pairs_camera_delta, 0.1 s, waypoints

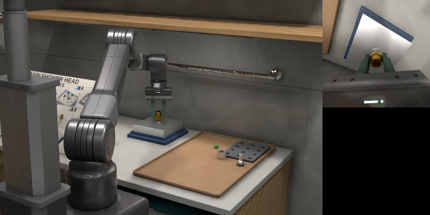R -12 34 2046, -1 96 27, -100 -1 -1, 32. Base. Camera 677, 1 -96 -27

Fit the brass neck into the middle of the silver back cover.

position x=+1 y=+1 z=+1 rotation rx=+0.0 ry=-0.3 rz=-0.1 grip=+11 | base forward=+0 left=+0 turn_left=+0.0
